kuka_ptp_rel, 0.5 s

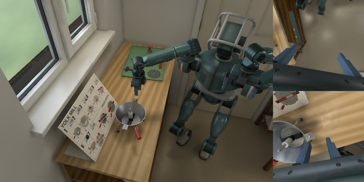R joints 141 -19 133 92 41 74 30, 459 -346 183, 0 -1 -100, -97 -23 0, 41. L joints 160 22 -129 75 -30 106 -141, 386 157 401, 0 0 -100, 0 100 0, 110. Torso joints 260. Base. Camera 1208 167 1054, -59 -41 -69, -57 82 0

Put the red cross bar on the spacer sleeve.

R: PTP_REL {A1 12.13, A2 -1.29, A3 -6.11, A4 25.69, A5 -4.52, A6 -9.00, A7 0.23}
L: PTP_REL {A1 0.00, A2 -0.10, A3 0.03, A4 -0.22, A5 0.03, A6 0.15, A7 -0.03}
SET_torso({t1 -0.8})
